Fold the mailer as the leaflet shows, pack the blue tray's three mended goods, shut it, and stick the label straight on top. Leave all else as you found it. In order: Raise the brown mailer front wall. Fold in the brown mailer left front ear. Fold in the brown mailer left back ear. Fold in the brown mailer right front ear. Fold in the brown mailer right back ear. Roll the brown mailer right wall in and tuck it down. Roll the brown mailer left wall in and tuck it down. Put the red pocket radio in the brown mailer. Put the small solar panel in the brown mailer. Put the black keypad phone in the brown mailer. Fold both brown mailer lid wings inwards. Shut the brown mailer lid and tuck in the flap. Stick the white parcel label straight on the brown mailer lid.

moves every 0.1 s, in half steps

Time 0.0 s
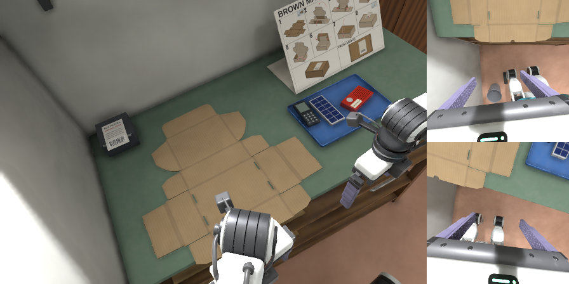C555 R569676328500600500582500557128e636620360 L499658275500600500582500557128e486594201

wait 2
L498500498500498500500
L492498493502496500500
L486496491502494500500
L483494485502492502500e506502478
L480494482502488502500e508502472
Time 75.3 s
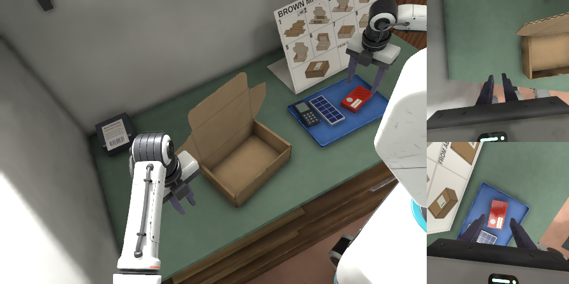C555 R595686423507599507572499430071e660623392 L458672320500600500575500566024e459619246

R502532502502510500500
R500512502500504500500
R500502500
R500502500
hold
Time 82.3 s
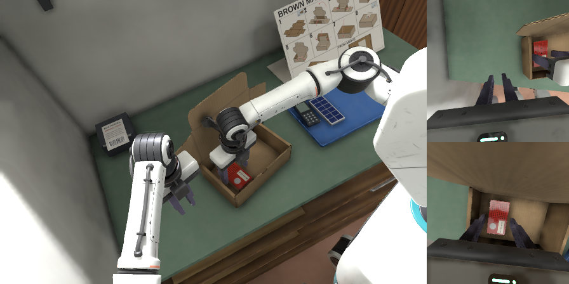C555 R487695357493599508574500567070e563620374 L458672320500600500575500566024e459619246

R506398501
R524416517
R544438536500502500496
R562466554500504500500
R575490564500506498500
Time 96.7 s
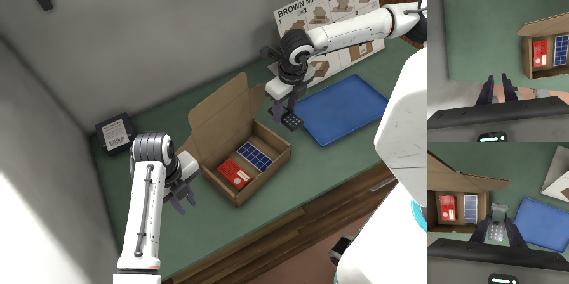C555 R525675388494599508580499560045e605609397 L458672320500600500575500566024e459619246

R412500439500484502500
R412502439500484502500e415494463
R419518445
R431538455
R458570476
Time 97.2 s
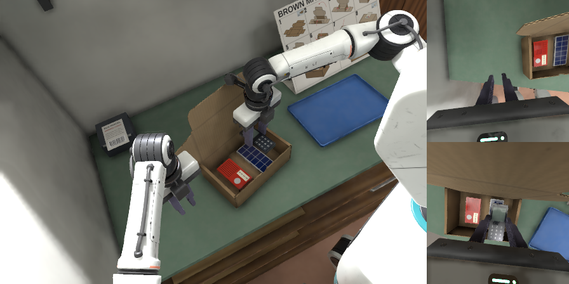C555 R504681373494599508574499567045e582611387 L458672320500600500575500566024e459619246

R485592495
R498588502
R500570502
R500548502
R500532502500500500512
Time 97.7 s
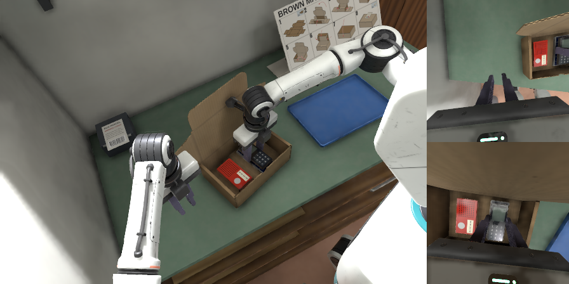C555 R503701374493599508574500567045e579621389 L458672320500600500575500566024e459619246

R500514500
R500504500
hold
hold
hold
hold
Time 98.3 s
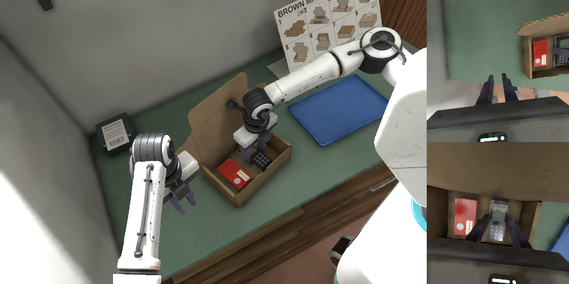C555 R503702374493599508574500567057e579622389 L458672320500600500575500566024e459619246

hold
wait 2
R502454498e505470495
R505408497
R509390496
R512398499500500500477
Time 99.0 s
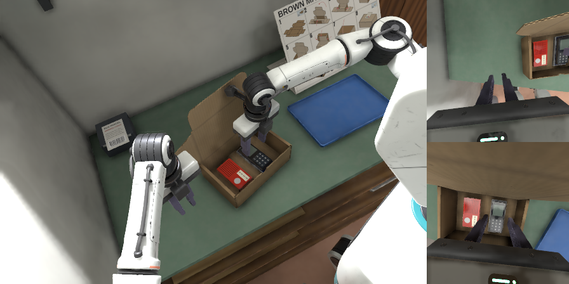C555 R504686373493599508574500567057e581613388 L458672320500600500575500566024e459619246

R523422512494510499500
R536450523487520499500 L498498500500496498540
R541472528485528499500 L491488508501484494500
R540486526484532499500 L485478515503472487500
R538490527482534500500 L481476518505468485500
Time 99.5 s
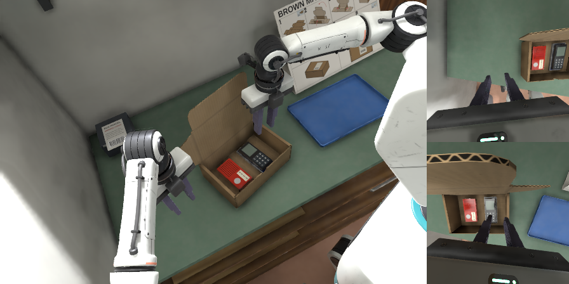C555 R513672379493600499586506550034e591610392 L456670321505600502567495574051e459618247

R538490527482534500500 L480478521505466485500
R538490527484532501500e549502518 L479480525505466485500
R539490529484532501500e550502516 L479484527505466485500
R539490529482532500500 L479490527505466485500e502496520
R538490527482534500500 L479492529505466485500
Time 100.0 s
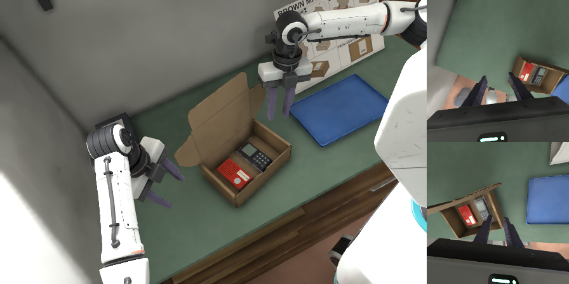C555 R523670386489598485597514519034e605611397 L450665328519598510538484591064e460618252

R538490527482534500500 L480494531505464485500
R539488529484532499500 L482498532505466485500
R537490529484532499500 L480498533505466485500
R535490531482532502500 L480500533505466485500
R528490537482532502500 L482502532505466485500
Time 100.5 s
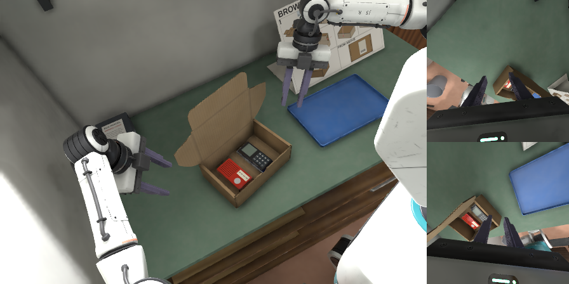C555 R534667394482594473598515485034e620615400 L445664337528593522503477597064e460620258

R521492541484532499500 L482502532505466485500
R507496542484534499500 L482502532505466485500
R491498543482534500500 L480502533505466485500
R478502539482532500500 L480500533505466485500
R469504535484532501500e482504502 L482502532505466485500
